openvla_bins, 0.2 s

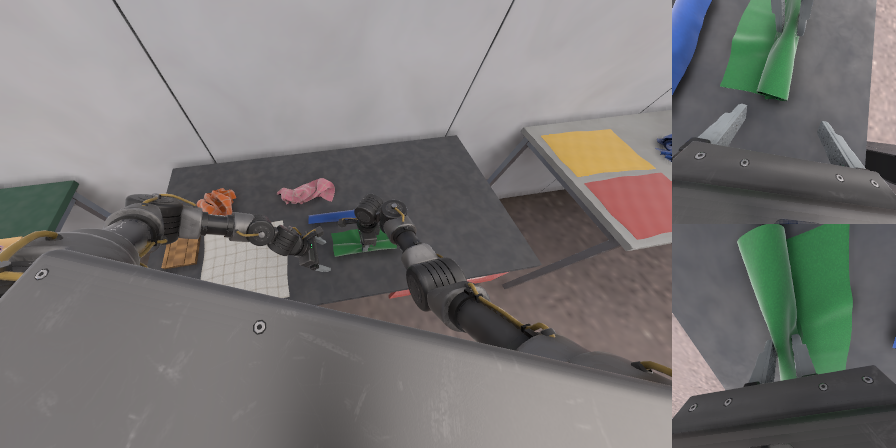R 108 81 861, 2 61 79, -15 -78 61, 23. L -42 117 833, 56 32 76, 18 85 -49, 100. Base. Head 12 60. Camera 1623, 0 -50 -87

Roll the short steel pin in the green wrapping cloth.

127 126 130 109 130 127 45 128 128 128 128 128 128 231 128 128 128 128 128
